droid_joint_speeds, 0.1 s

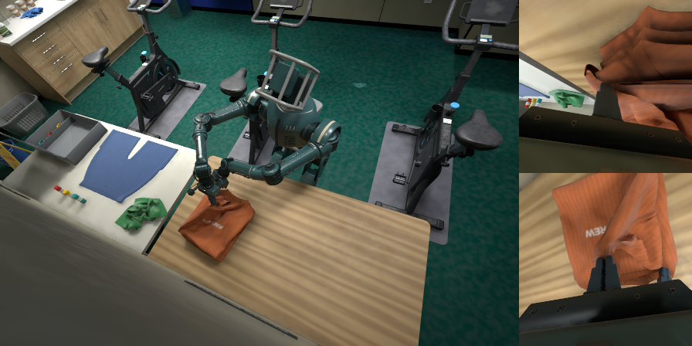R joints 100 22 -95 74 94 -74 -132, 592 -67 1011, 25 18 -95, 10 -98 -16, 3. L joints 89 -16 -112 69 -126 59 85, 519 -196 876, 61 -21 -76, 32 95 0, 0. Torso joints 375. Base. Camera 736 542 2079, -33 -42 -85, -64 76 -13

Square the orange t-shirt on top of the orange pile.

[0.00, 0.00, 0.00, 0.00, 0.00, 0.00, 0.00, 0.99, 0.03, 0.11, 0.00, 0.16, -0.03, 0.02, 0.05, 1.00, 0.000, 0.000, 0.000, 0.00]
